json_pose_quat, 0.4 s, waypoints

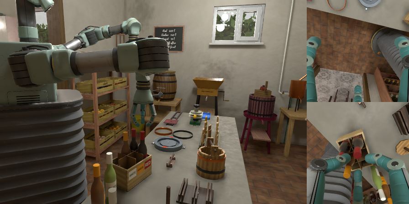R 438 -136 254, 0 0 -100, -33 -94 0, 33, tips 0 -24 147, 21 12 146, -21 12 147. L 540 286 474, 0 0 -100, 0 -100 0, 142, tips 0 82 147, 71 -41 147, -71 -41 147. Base. Camera 124 -932 536, 40 89 -22, 91 -41 2
{"right": {"position": [0.438, -0.136, 0.254], "rotation": [0.000, -0.986, 0.168, 0.002], "gripper": 0.033, "thumb": [0.000, -0.024, 0.147], "index": [0.021, 0.012, 0.146], "middle": [-0.021, 0.012, 0.147]}, "left": {"position": [0.540, 0.286, 0.474], "rotation": [0.000, 1.000, 0.000, -0.001], "gripper": 0.142, "thumb": [0.000, 0.082, 0.147], "index": [0.071, -0.041, 0.147], "middle": [-0.071, -0.041, 0.147]}, "base": [0.000, 0.000, 0.000]}

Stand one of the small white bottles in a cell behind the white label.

{"right": {"position": [0.438, -0.135, 0.258], "index": [0.022, 0.012, 0.146], "middle": [-0.022, 0.012, 0.147]}, "left": {"rotation": [0.000, 1.000, 0.000, 0.000]}}
